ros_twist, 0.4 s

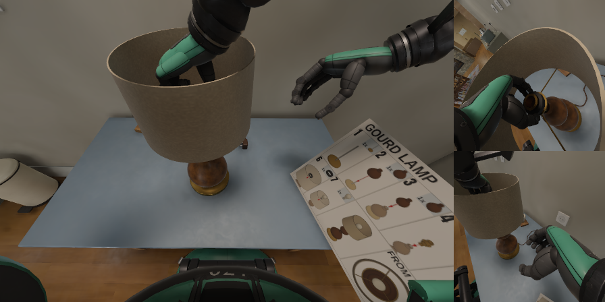R 418 -177 347, -34 47 -81, 82 57 -1, 47, tips 15 16 124, 21 78 125, 4 78 125, -13 78 122, -27 80 110. L 418 70 354, 0 0 -100, -32 -95 0, 49, tips 15 -15 124, 24 -79 125, 6 -78 125, -10 -40 61, -20 -39 55. Base. Head 0 45. Camera 141 0 550, 60 0 -80, 0 -100 0

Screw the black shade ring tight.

right_twist: {linear: {x: 0.000, y: 0.000, z: 0.000}, angular: {x: 0.00, y: 0.00, z: 0.00}}
right_gripper: {position: 0.047}
right_thumb: {thumb_x: 0.000, thumb_y: 0.000, thumb_z: 0.000}
right_index: {index_x: 0.000, index_y: 0.000, index_z: 0.000}
right_middle: {middle_x: 0.000, middle_y: 0.000, middle_z: 0.000}
right_ring: {ring_x: 0.000, ring_y: 0.000, ring_z: 0.000}
right_little: {little_x: 0.000, little_y: 0.000, little_z: 0.000}
left_twist: {linear: {x: 0.006, y: 0.004, z: -0.002}, angular: {x: 0.00, y: 0.00, z: -1.96}}
left_gripper: {position: 0.034}
left_thumb: {thumb_x: 0.000, thumb_y: 0.000, thumb_z: 0.000}
left_index: {index_x: 0.000, index_y: 0.000, index_z: 0.000}
left_middle: {middle_x: 0.000, middle_y: 0.002, middle_z: 0.000}
left_ring: {ring_x: 0.000, ring_y: -0.001, ring_z: -0.008}
left_little: {little_x: -0.002, little_y: -0.002, little_z: -0.006}
cmd_vel: {linear: {x: 0.000, y: 0.000}, angular: {z: 0.000}}
head: {pan: 0.00, tilt: 0.00}
